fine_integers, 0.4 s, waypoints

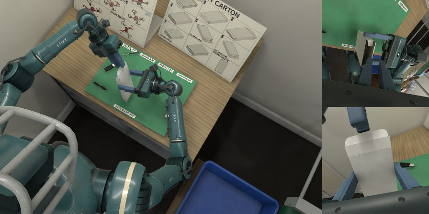R 488 -82 153, 11 97 -23, 95 -17 -25, 73. L 512 -64 241, -30 -50 -81, -2 -85 53, 14. Base. Camera 61 -299 1242, 30 5 -95, 18 -98 1
48790,-8194,15262,-15914,-10800,-9969,7343,51246,-6439,24081,25654,-1373,-3877,1403,0,0,0

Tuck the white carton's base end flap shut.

48785,-8180,15269,-15913,-10801,-9968,7121,51137,-6816,23583,25934,-1456,-3903,1404,11,-3,4
